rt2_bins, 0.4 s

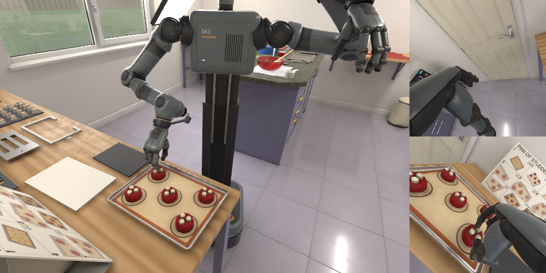R 474 -187 53, 0 1 -100, 97 -25 0, 13, tips 17 28 107, 26 72 114, 6 44 75, -13 40 66. L 440 358 445, 0 -2 -100, -97 -24 1, 96, tips 17 13 122, 29 -106 123, 6 -107 125, -18 -107 121. Base. Camera 1081 56 572, -84 -11 -53, -14 99 2

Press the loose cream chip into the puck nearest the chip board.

0 128 128 128 128 128 128 228 128 128 128 128 122 124 128 128 128 128 128 128 128 128 128 128 128 128 0 128 128 128 128 128 128 128 128 128 128 128 128 128 128 128
